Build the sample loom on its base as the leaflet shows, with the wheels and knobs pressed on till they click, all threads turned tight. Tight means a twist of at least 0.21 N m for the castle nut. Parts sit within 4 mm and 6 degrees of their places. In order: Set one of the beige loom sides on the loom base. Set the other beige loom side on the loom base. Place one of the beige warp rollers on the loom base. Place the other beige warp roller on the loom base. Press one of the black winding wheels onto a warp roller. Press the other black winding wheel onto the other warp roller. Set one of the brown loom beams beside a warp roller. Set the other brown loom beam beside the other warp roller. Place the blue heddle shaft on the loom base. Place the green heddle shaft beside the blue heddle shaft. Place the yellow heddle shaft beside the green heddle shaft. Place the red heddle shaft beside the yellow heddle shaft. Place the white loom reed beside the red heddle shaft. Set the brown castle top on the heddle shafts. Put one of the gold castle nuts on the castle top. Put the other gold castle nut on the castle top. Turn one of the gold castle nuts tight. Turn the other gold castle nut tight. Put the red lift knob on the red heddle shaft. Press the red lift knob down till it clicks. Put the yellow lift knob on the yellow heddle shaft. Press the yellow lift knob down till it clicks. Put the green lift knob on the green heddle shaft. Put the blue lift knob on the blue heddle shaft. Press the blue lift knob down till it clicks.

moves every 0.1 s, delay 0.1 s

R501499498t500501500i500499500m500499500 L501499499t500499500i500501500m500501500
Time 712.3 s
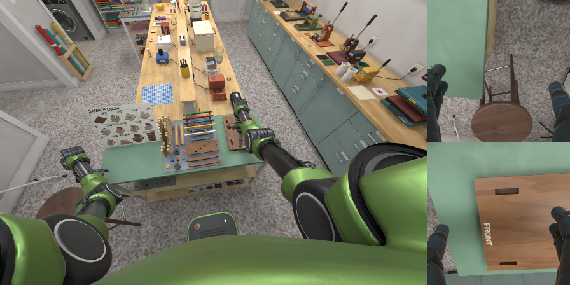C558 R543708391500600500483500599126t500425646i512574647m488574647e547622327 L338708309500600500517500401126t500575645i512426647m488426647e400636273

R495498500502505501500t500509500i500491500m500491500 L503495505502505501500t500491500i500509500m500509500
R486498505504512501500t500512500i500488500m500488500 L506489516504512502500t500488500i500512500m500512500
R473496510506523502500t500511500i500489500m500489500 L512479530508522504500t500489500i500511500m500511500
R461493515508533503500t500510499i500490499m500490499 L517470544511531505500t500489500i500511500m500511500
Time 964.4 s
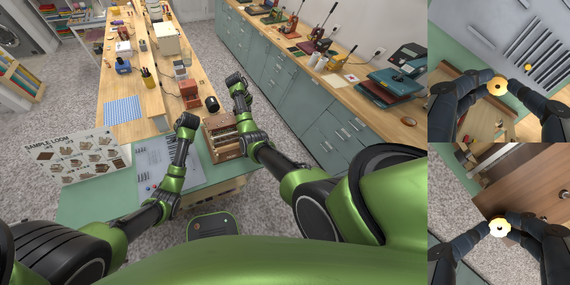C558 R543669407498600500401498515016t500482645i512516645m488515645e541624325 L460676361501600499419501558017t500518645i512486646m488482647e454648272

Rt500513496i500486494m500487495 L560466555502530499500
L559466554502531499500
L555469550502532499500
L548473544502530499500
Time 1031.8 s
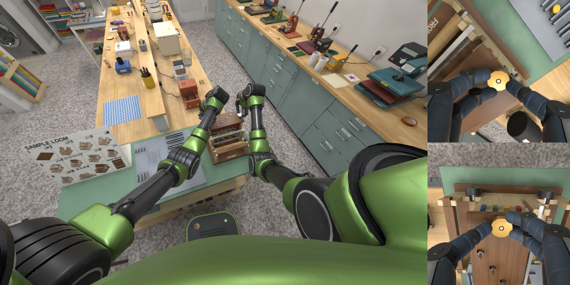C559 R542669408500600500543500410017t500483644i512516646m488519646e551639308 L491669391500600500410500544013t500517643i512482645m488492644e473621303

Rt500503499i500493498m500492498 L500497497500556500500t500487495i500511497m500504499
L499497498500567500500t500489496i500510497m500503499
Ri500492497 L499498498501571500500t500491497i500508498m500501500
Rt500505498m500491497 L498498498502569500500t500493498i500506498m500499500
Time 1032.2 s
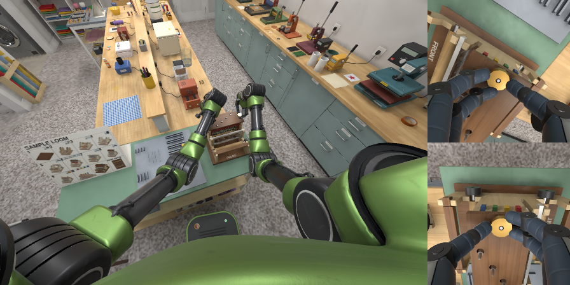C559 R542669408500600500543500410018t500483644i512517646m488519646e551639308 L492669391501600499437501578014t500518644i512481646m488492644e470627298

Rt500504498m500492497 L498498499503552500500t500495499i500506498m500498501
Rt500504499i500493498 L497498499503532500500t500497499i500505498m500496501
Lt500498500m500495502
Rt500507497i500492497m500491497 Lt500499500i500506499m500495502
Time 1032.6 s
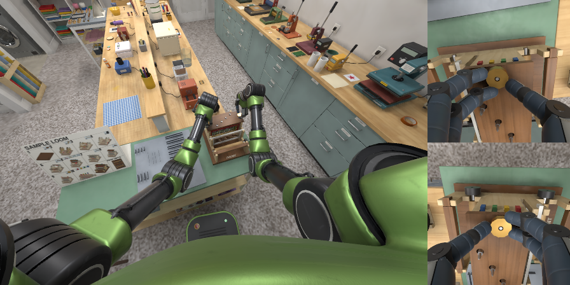C558 R542669408500600500543500410018t500482644i512516646m488519646e551639309 L492669391500600499491501600015t500517644i512478647m488492645e465633294

Rt500507497 Lt500498500i500509498m500499501
Rt500506498m500492498 Lt500497499i500508498m500501500
Lt500498499i500506498
Rt500506498m500491497 L496499501t500499500i500502500m500500499
L496499501500496500500t500501500i500499500m500499500
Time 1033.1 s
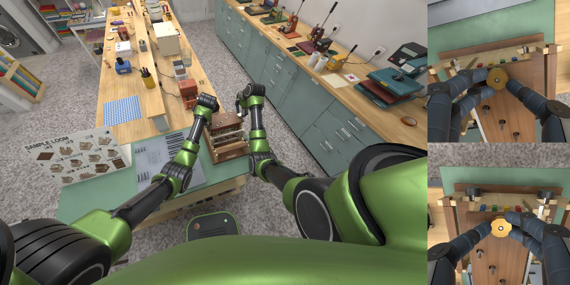C558 R542669408500600500543500410018t500482644i512516646m488519646e551639309 L492669391500600500496500600017t500518644i512479647m488489646e464633294

L495499500500476500500t500502500i500497500m500497500
L496499500500453500500t500504500i500497500m500496500
L496499499500433500500t500505500i500496500m500496500
L497499499501423500500t500499501i500505500m500498501
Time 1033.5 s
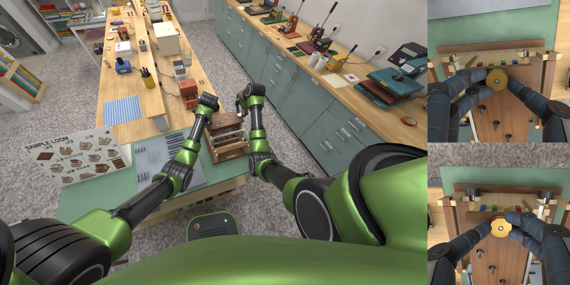C558 R542669408500600500543500410018t500482644i512516646m488519646e551639309 L492669391500600499478501598022t500520644i512476647m488486646e466632295

L498498499501418500500m500499501
L499498500501421501500m500499501
L498497499501442502500t500498499i500502499m500503499
L498498499501470502500t500491496i500506497m500509497
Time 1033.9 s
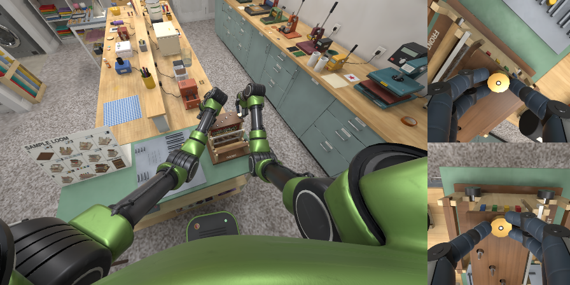C558 R542669408500600500543500410018t500483644i512516646m488519646e551639309 L491669391502600499414502550022t500521646i512480647m488483647e472622303

L498498498501510501500t500487495i500509497m500511496
L499498499500542500500t500492497i500505498m500506498
L499498498500565500500t500493498m500504499
L499498499501577500500i500506498
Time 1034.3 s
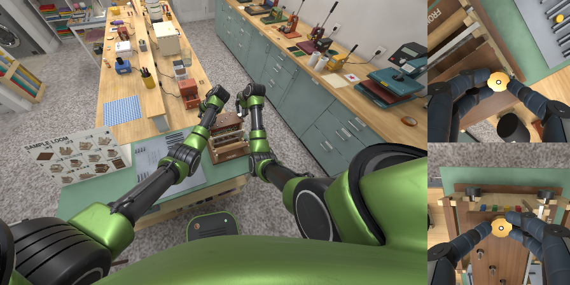C559 R542669408500600500543500410018t500483644i512516646m488519646e551639308 L491669391501600500409501540017t500519644i512481646m488488645e473620304

L499498499501582500500t500492498i500508498
L499497499502580500500t500494498i500506498
L498497499503560501500t500498500i500502500m500499500
L497497499503531500500t500502500i500499500m500496501
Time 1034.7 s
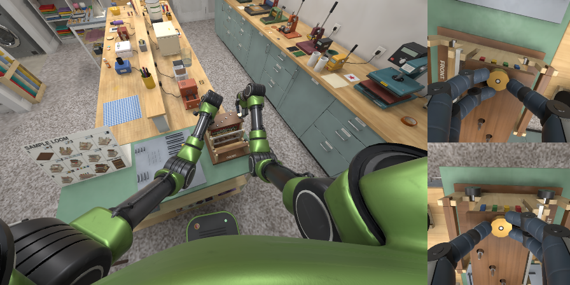C559 R542669408500600500543500410018t500483644i512516646m488519646e551639309 L492669391501600498456502590016t500518644i512481646m488490645e467630296

L496498499502492500500t500504500i500499500m500494501
L495498499501459500500t500505500i500498499m500492501
L495499499500436500500i500498499m500492501
L496498499501424500500t500498501i500504500m500492502
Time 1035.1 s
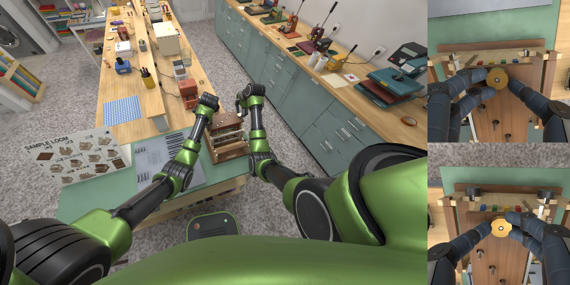C558 R542669408500600500543500410018t500483644i512516646m488519646e551639309 L492669391500600499477501597020t500521644i512478646m488490644e466632295

L497498499501419501500t500497501i500503501
L498498499501421501500i500503501
L498497499501442502500t500496498i500503499m500503499
L497497499501470502500t500485494i500511496m500512496
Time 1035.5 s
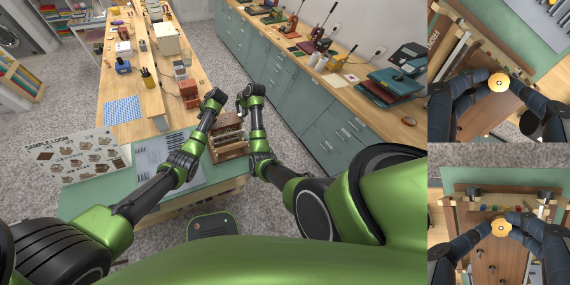C558 R542669408500600500543500410018t500483644i512516646m488519646e551639309 L492669391502600499420502559023t500521646i512479647m488483646e472622303

Ri500491497m500490497 L498498498501509501500t500477489i500516493m500518493
L499498498500542500500t500481491i500513495m500512495
Rt500506498 L500498498500565500500t500484494m500508498
L499497498500578500500t500487495i500512496m500504499
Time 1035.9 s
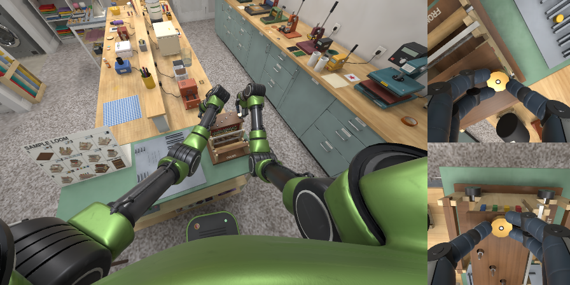C559 R542669407500600500543500410018t500483644i512516646m488519646e551639308 L491669391501600500408501540015t500517644i512482645m488490644e473620304

L499497497501583501500t500488496i500512497m500503500
L498497498502581501500t500490497i500509498m500501500
L497497498503561500500t500491497i500508497m500499500
L496498499503537500500t500493498i500507498m500497501
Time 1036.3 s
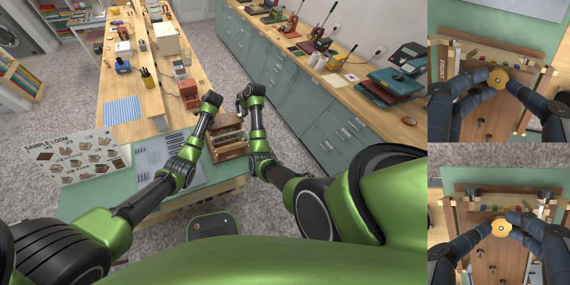C559 R542669408500600500543500410017t500483644i512516646m488519646e551639308 L492669391500600498465502594015t500517644i512480646m488491645e467630296

Rt500505498 L495498500503518500500t500496499i500507498m500494502
Lt500497499i500506498
Lt500498500
Lm500499500
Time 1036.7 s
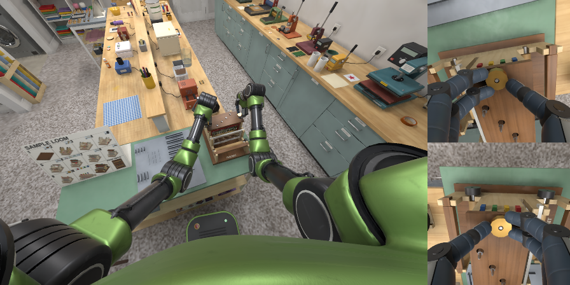C558 R542669408500600500543500410018t500482644i512516646m488518646e551639309 L492669391500600499496501600017t500517644i512479647m488487646e464633294

Li500508498
Rt500504499i500494498m500493498 Lt500498500i500506499
Rt500501499i500498499m500498499 L497499500501500500500t500499500i500502500
R497498499500496500500t500499500i500501500m500501500 L496499500501497500500t500501500i500499500m500499500
R497499498499482500500t500498500i500502500m500502500 L496499499500483500500t500502499i500498499m500498500
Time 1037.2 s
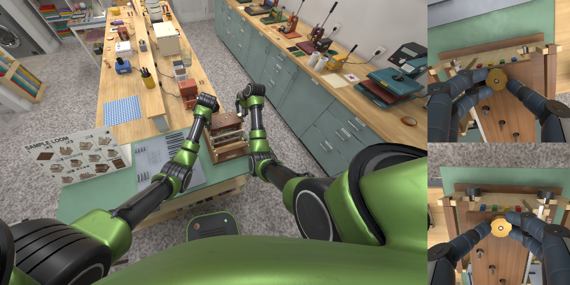C558 R542669408500600500543500410019t500482644i512517646m488519646e551639309 L492669391500600500496500600018t500518645i512478647m488486646e464633294

R496499497499465499500t500497500i500503500m500503500 L495499499500466500500t500504499i500497499m500496500
R497499497499451499500t500496500 L496499498500452500500t500504500i500496500m500495500
R497498497500446500500t500501501i500499500m500496500 L496498498501447500500t500502501i500504500m500498501
R498498498501458501500t500502501i500499500 L497498499502459500500t500501501i500501501m500499501
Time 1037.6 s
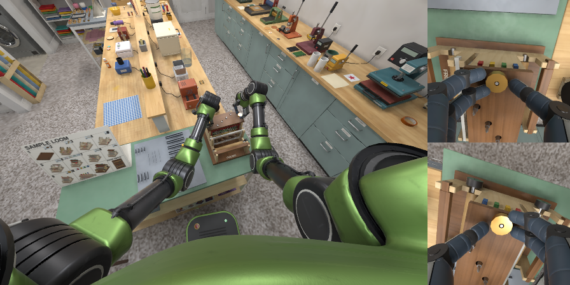C558 R541669407501600499571499430026t500479644i512521647m488522646e553637311 L492669391500600499463501593026t500522645i512475646m488482646e467631295

Rt500502501i500499500 Lt500489496i500509497m500510497
Rt500503501m500501500 L499498500501489501500t500477490i500517494m500520492
Rt500504501m500501500 Lt500471484i500523490m500527488
Rt500499500m500499500 Lt500474486i500519492
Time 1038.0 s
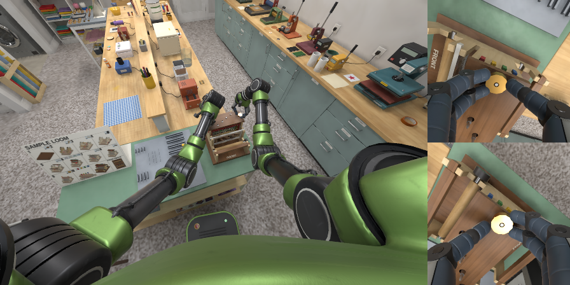C558 R541669407500600500588500452023t500481645i512522647m488519647e554635315 L491669391500600500439500579019t500517643i512481645m488482646e469629298

Rt500506497i500491498m500492498 L499498499t500474487i500521492m500527488
Rt500518491i500481494m500482494
Rt500528484i500473489m500474489
R499498499500500500500t500527484i500473488m500474488 Li500521491
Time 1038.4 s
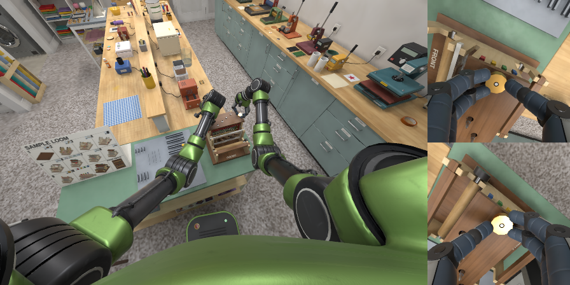C558 R541669407500600500588500453017t500485644i512521647m488518646e554634315 L491669391500600500438500579017t500516643i512482645m488483646e470628298

R499498499500502500500t500528484i500473488 L499498499500502500500
R499498499500511500500t500527485 L499498499500511500500
R499498499500523500500i500472488 L499498499500523500500
R499498500501532500500 L499498499500532500500
R499498500501536500500 L499498499501535500500
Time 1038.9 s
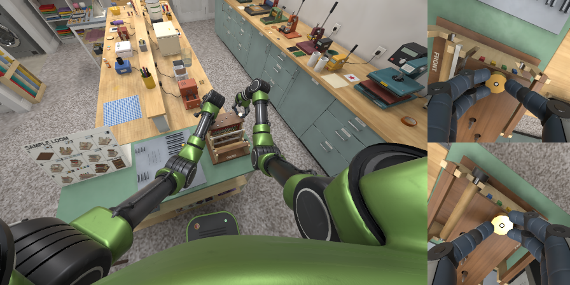C559 R541669407500600500584500446016t500486643i512520647m488517646e554635314 L491669391500600500446500584016t500516643i512481645m488483646e469629297

R499498499501528500500 L498499499501527500500
Lt500477489i500523490
Lt500481490i500521491m500523489
hold
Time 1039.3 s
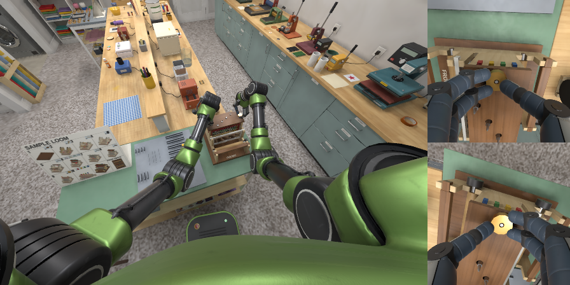C558 R541669408500600500564500423016t500485643i512520647m488517646e553638311 L492668391500600501473499596009t500510640i512481645m488486646e467632295

L497501499499502499500
hold
hold
hold
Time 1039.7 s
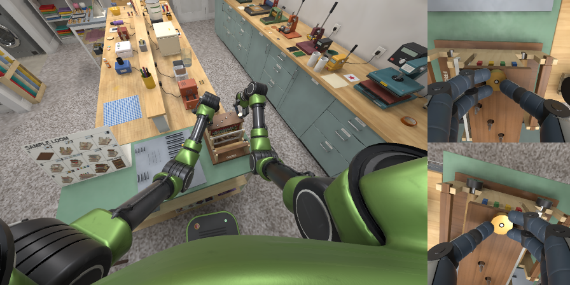C558 R541669408500600500562500422016t500485643i512520647m488517646e552638311 L492668391500600501475499597009t500510640i512481645m488485646e466632294

Rt500521490i500479492m500481492 Lt500485493i500516494m500518492
Rt500507497i500493498m500493498 Lt500495498i500506498m500506498
Rt500499500i500501500m500501500 Lt500501500i500499500m500499500
Rt500498500i500502500m500502500 Lt500502500i500498500m500498500
Rt500498500i500503500m500503500 Lt500504501i500498500m500497500
Rt500497500i500504500m500504500 Lt500505501i500497500m500497500
Lt500505501m500498499
